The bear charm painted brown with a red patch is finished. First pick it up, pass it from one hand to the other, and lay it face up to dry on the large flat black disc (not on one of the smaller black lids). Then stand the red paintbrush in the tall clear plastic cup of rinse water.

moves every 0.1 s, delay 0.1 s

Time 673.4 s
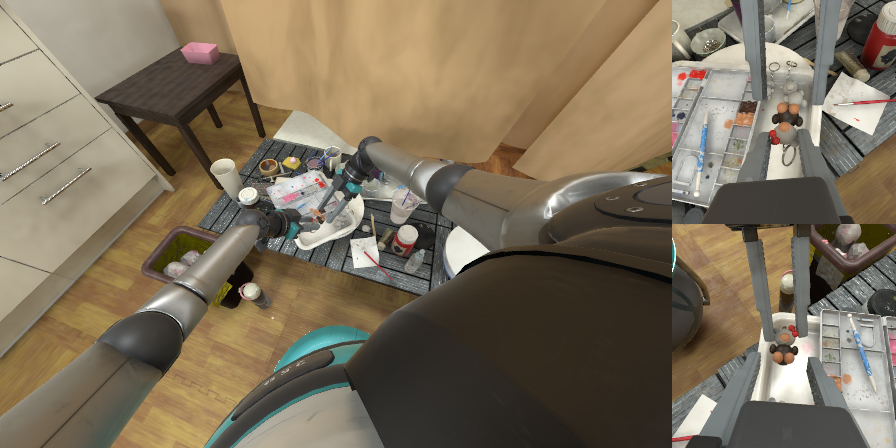C558 R490644348447579470450500587046e548570309 L482647345548572549568505427026e437581254 E473557

R493510497
R496506498
hold
hold
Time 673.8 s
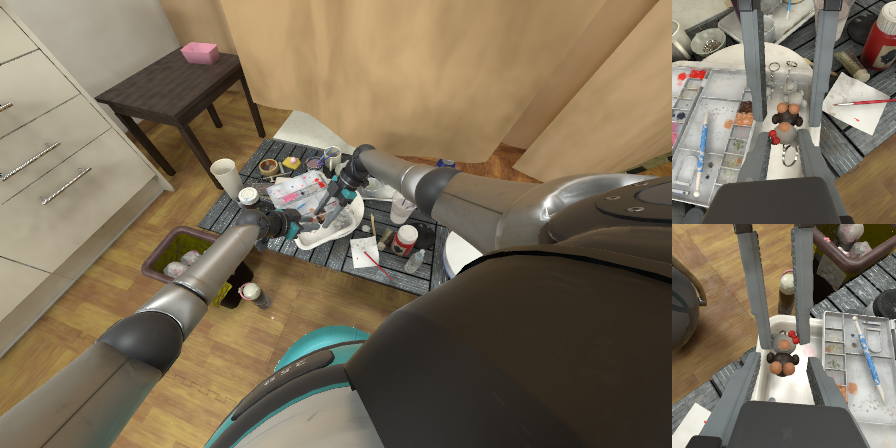C558 R487648346447579470450499587046e544571309 L482647345548572549568505427026e437581254 E473557

R500500500500501500492
hold
hold
R500500501500500500492
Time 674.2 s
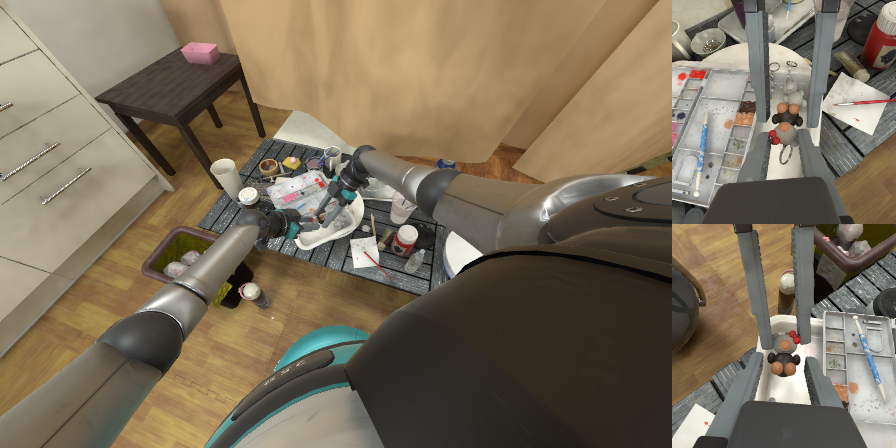C558 R487648346447579470451499587038e545571309 L482647345548572549568505427026e437581254 E473557

hold
R500500501501500500492
hold
R500500500500500500492
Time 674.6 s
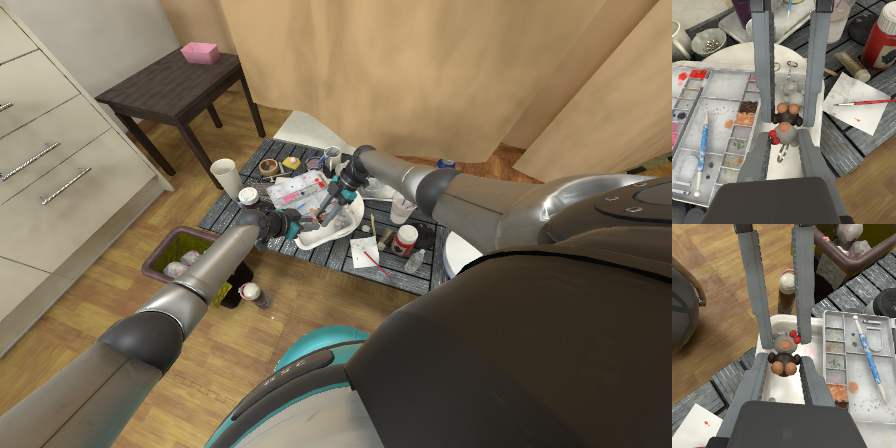C558 R487648346447579471451499587031e545571309 L482647345548572550568505427026e437581254 E473557

hold
hold
hold
hold
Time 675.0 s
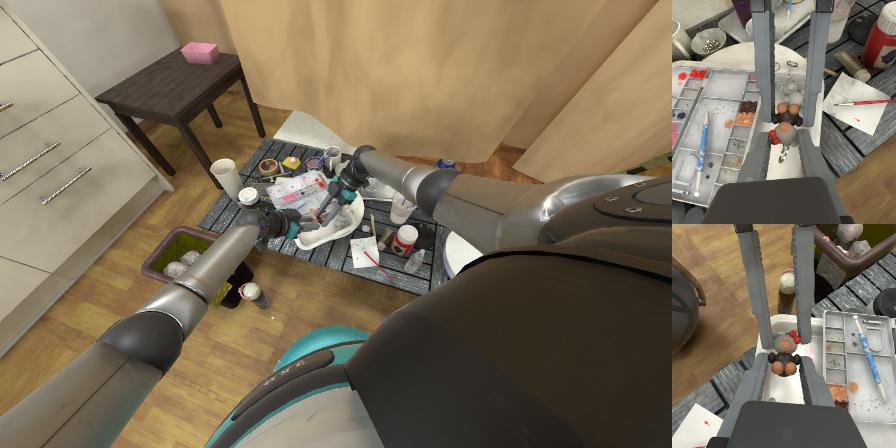C558 R487648346447579471451499587031e545571309 L482647345548572549568505427026e437581254 E473557

hold
hold
hold
hold
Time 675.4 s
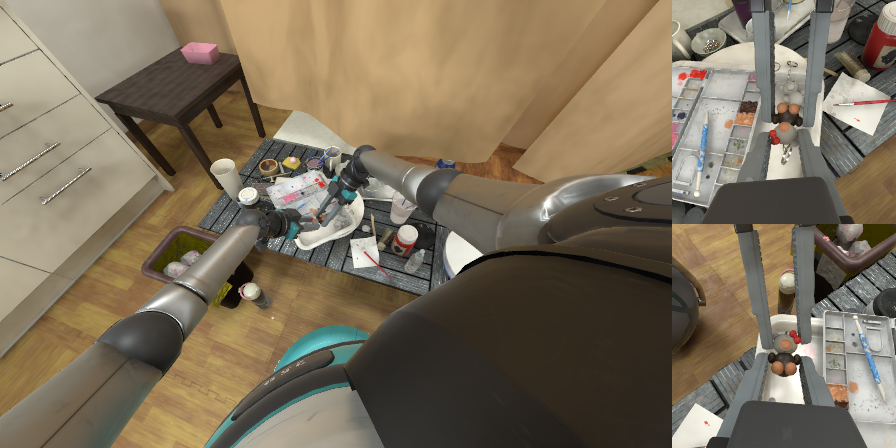C558 R487648346447579471451499587031e545571309 L482647345548572549568505427026e437581254 E473557

hold
hold
hold
hold
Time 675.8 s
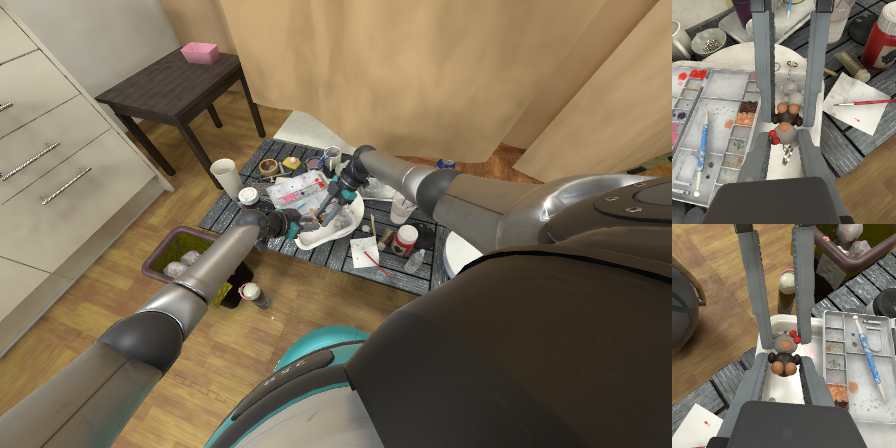C558 R487648346447579471451499587031e545571309 L482647345548572549568505427026e437581254 E473557

hold
L500500500500501500512
hold
hold
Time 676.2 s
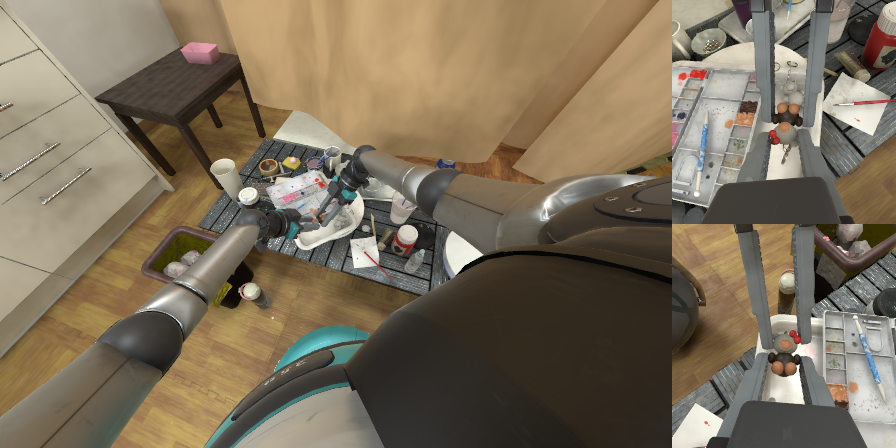C558 R487648346447579471451499587031e545571309 L482647345548572549568505426029e437580254 E473557

hold
L499499499
L494492494
R501500501 L488483487
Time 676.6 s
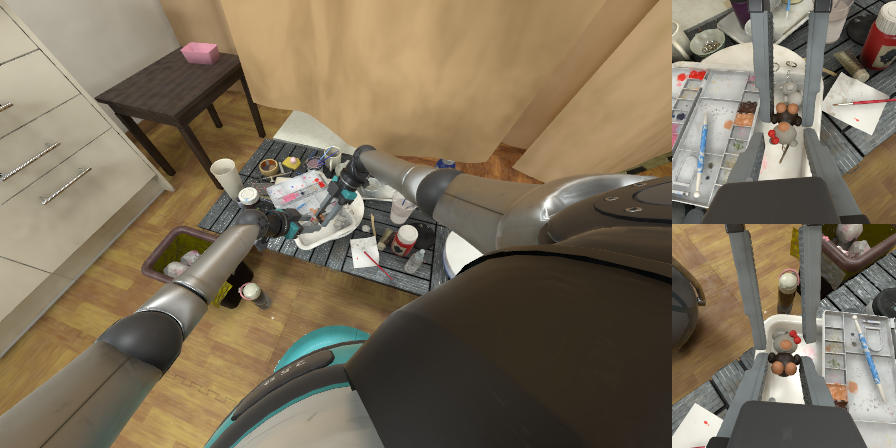C558 R487648346447579471451499587031e545571309 L482646345549572549567505426038e437580254 E473557

R513499505500504499500 L484480481
R528499510500509498500 L484481477
R544499510500517497500 L484485473
R552498506500524496500 L483488469e473497471
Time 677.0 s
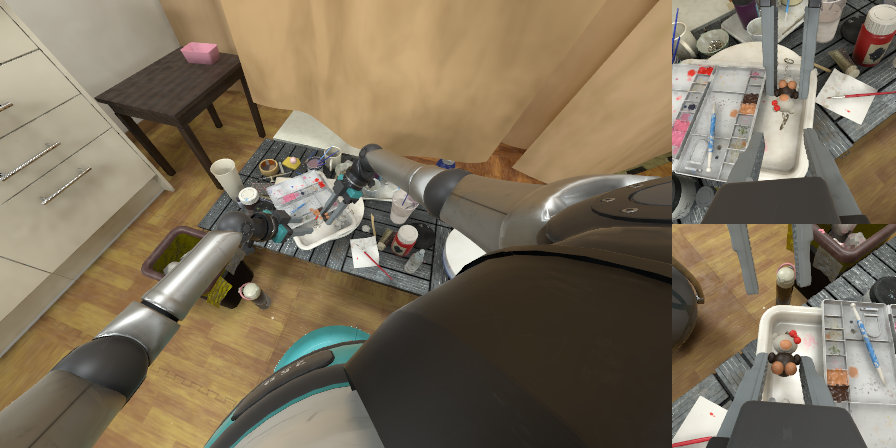C558 R493648349446580474456500590031e549571308 L476639338548573549567505426038e427581245 E473557

R558496502500527496500 L483491465
R558496501500527496500 L483493464500500499500
R558496502499527496500e552480477 L483493463
R558496503499528496500 L484493464
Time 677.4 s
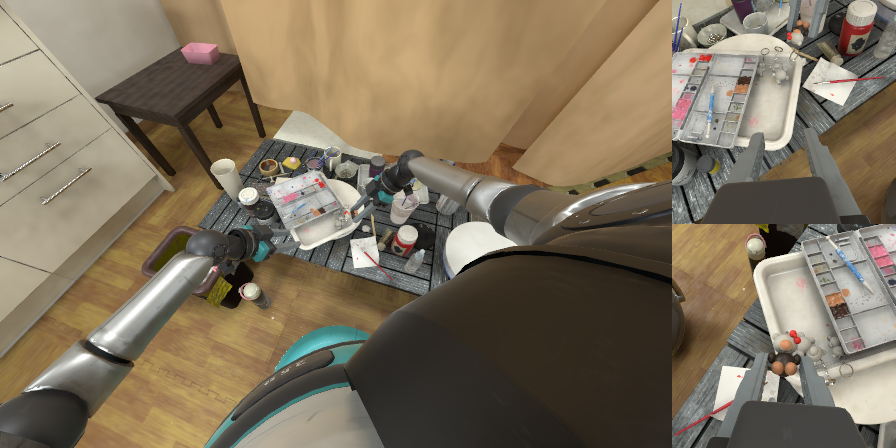C558 R517646350446584495493501600031e575569297 L469635323548572549568505426038e416580231 E473557

R558498504499527497500 L490496476
R558499505499525498500
R559500506499524499500 L499500500
R559500505499524499500
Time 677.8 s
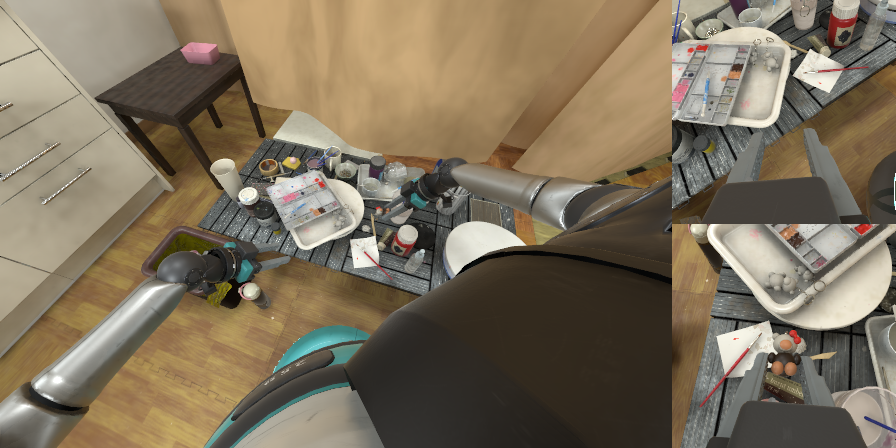C558 R542645352452586514532502595031e591559289 L464632313548572549568505426038e410577222 E473557

R556504505499524498500
R550509505499522498500
R536517504500517499500
R523524502500512500500
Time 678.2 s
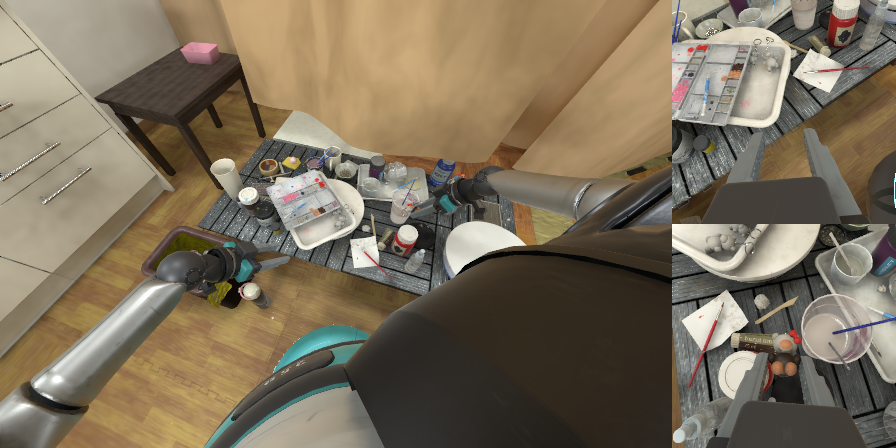C558 R565646354461588528562503578031e598553284 L464632313549572549567505426038e410577222 E473557

R515529501500509500500
R511531501500508500500
R506522500500505499500
hold
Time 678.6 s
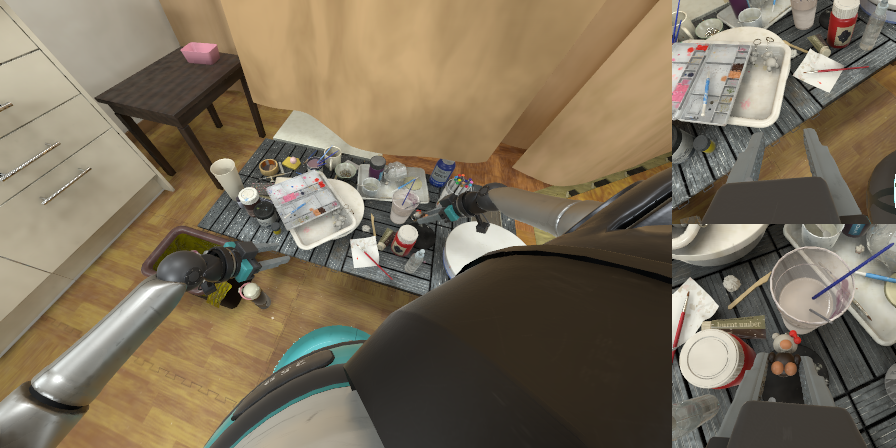C558 R573658355465587534574503568031e593563282 L464632313549572549567505426038e410577222 E473557

hold
hold
R500512500499500499500
R500524501498500497500
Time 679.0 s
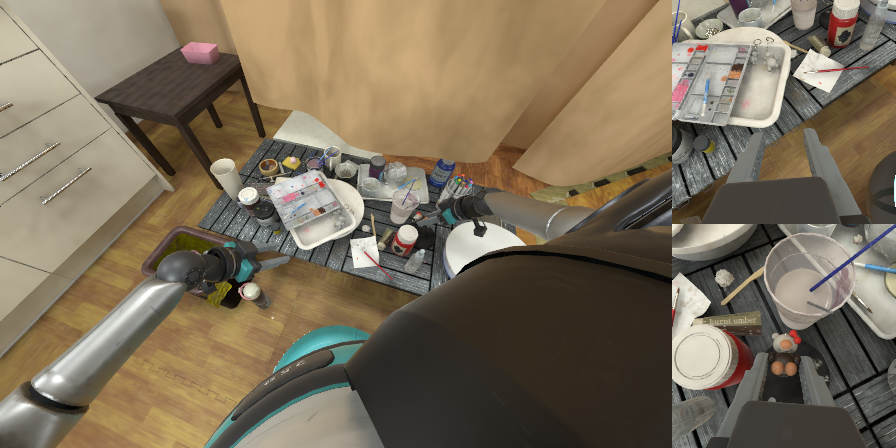C558 R574660355467588534575502566031e592564282 L464632313549572549567505426038e410577222 E473557

R500529501497500496500
R502526501497500496500
R505520500498500497500
R508514500499501498500
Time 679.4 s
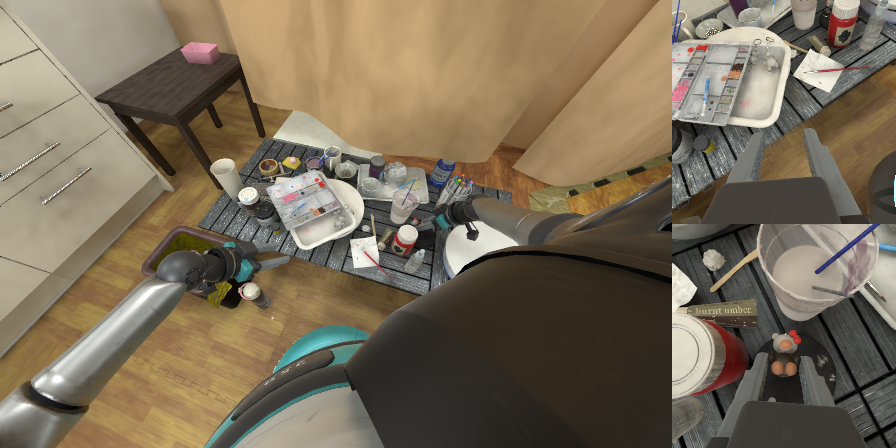C558 R574672355471590531575502566031e579573288 L464632313549572549567505426038e410577222 E473557

R509510500500507499500
R507509500500514500500
R507509500500518500500
R506508500500520500500
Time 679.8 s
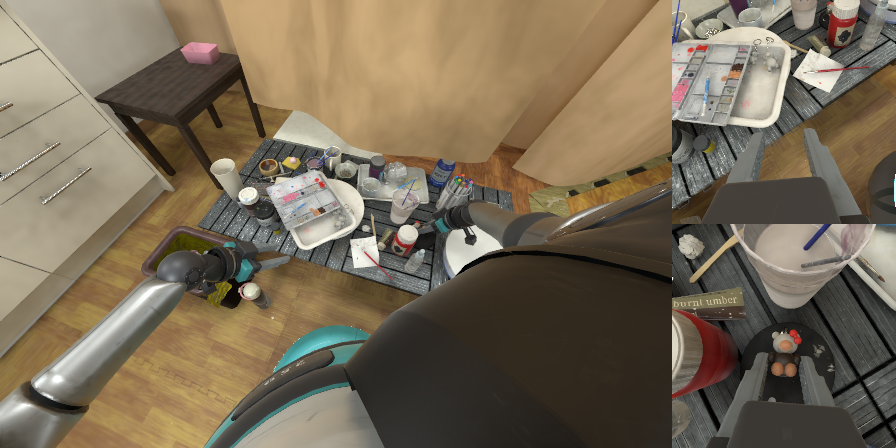C558 R578675355475591533581501558031e576575289 L464632313549572549567505426038e410577222 E473557

R506507500500520500500
R506507500500520500500
R505507499500519500500e502498500
R505506498500518500500
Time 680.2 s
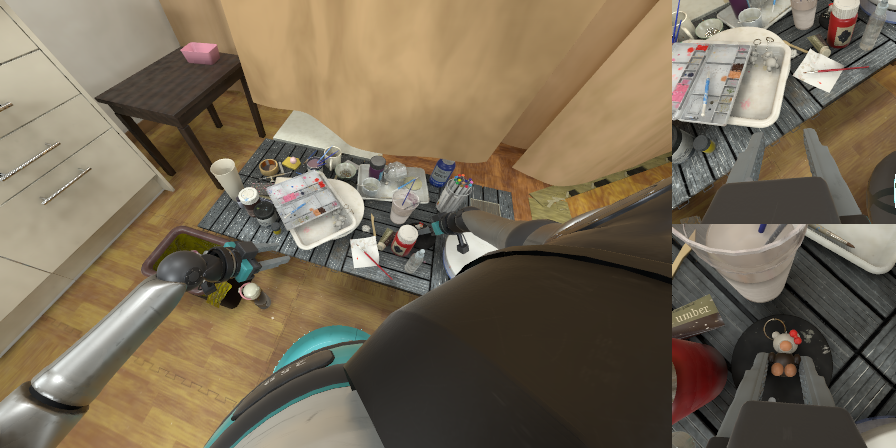C558 R580679355487591540596501529031e577575286 L464632313549572549567505426038e410577222 E473557

R504504499500512500500
hold
hold
hold
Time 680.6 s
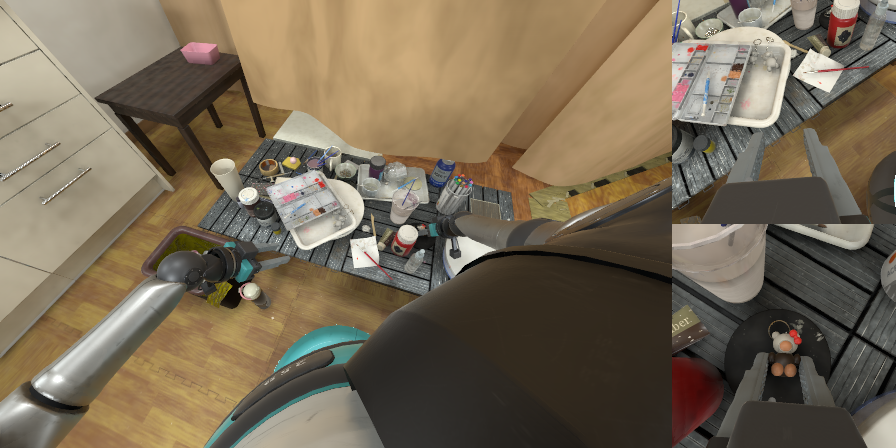C558 R581681354493591541599501515031e577575287 L464633313549572549567505426038e410577222 E473557

hold
R501501500500503500500
R502502500500508500500
R502503499500509500500
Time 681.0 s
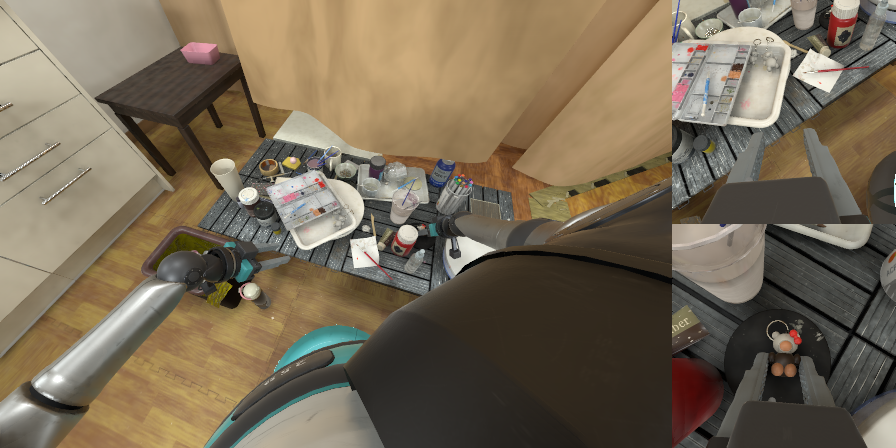C558 R581681354493591541599501514031e577575287 L464633313549572549567505426038e410577222 E473557

R501504499500506500500
R501505499500503500500
R500506499
R500505500
